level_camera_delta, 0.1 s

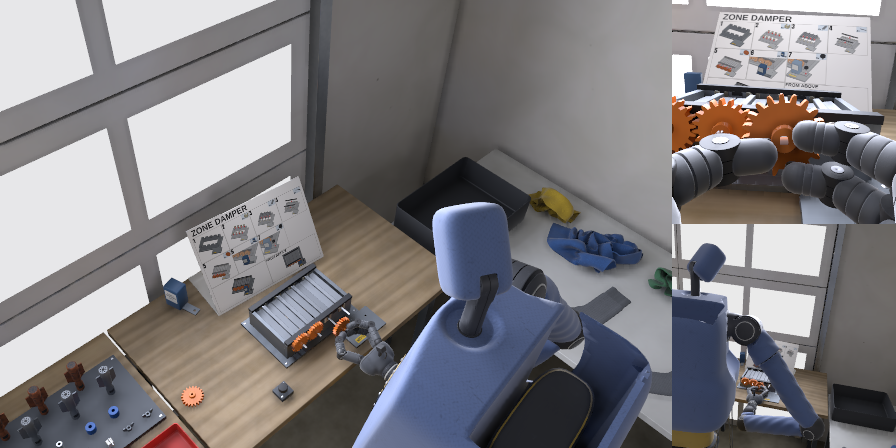R 116 1662 1153, -71 -4 70, 70 1 71, 6, tips 0 -16 159, 15 15 161, -15 10 158. Base. Camera 1736, 4 72 69, 100 -5 0

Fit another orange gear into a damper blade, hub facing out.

R493514504500502502494t500504497i500494497m500500500 B500500500
